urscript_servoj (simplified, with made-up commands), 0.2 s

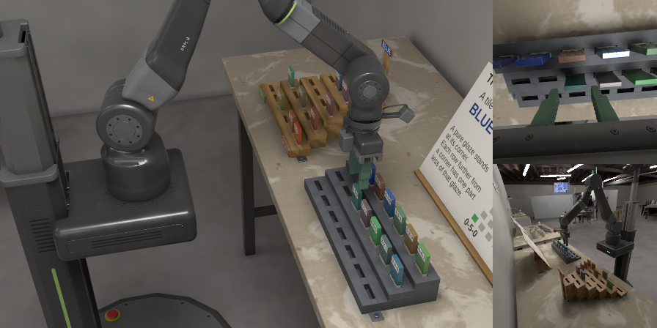R joints 12 39 90 0 51 -12, 516 -162 946, 0 0 -100, 0 -100 0, 45. Torso joints 487. Base. Camera 89 -1206 1802, 14 79 -59, 98 -20 -3
servoj([0.2045, 0.6739, 1.5770, -0.0026, 0.8874, -0.2073])
rq_move(151)
set_torso([0.487])
set_base([0.000, 0.000, 0.0000])

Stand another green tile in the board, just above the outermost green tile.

servoj([0.2034, 0.6964, 1.5853, -0.0025, 0.8566, -0.2060])
set_base([0.000, 0.000, -0.0002])
